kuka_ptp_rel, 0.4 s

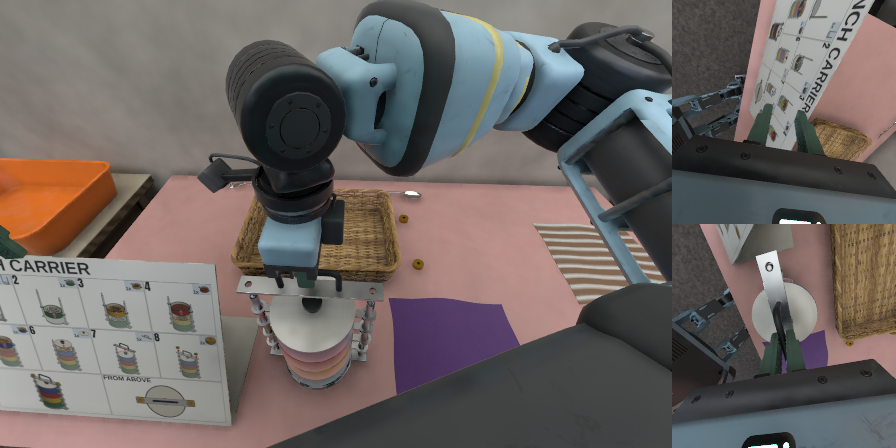R joints 125 23 -85 118 106 -93 28, 353 -49 1086, 0 0 -100, 93 -38 0, 8. L joints 148 54 -111 109 -67 92 -52, 440 279 1131, 0 0 -100, 97 -24 0, 32. Torso joints 454. Base. Head -18 46. Camera 162 -25 1370, 66 -22 -72, -31 -95 0

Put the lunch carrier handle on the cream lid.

R: PTP_REL {A1 -0.23, A2 0.08, A3 -0.19, A4 0.28, A5 -0.31, A6 0.21, A7 0.39}
R: GRIP(0.0)
